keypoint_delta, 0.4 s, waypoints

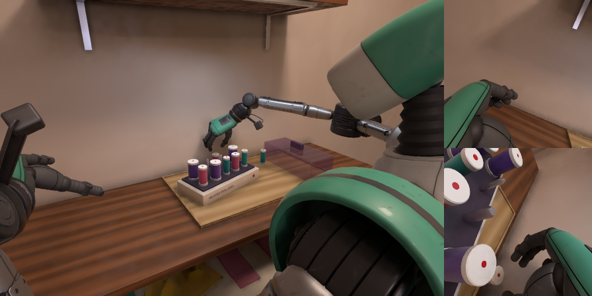R -25 347 953, -23 88 41, -88 -1 -48, 41, tips 15 19 124, 24 75 125, 7 74 125, -10 40 66, -22 39 60. L -255 192 383, 26 48 84, 88 24 -41, 96, tips 15 12 123, 21 -106 124, 4 -106 125, -13 -107 122, -28 -104 102. Base. Camera 452, 0 35 94, 100 1 0

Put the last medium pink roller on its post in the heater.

R501506499495500499503500504t500501500i500500500m500500500r500500500l500500500 L500500500 B500500500
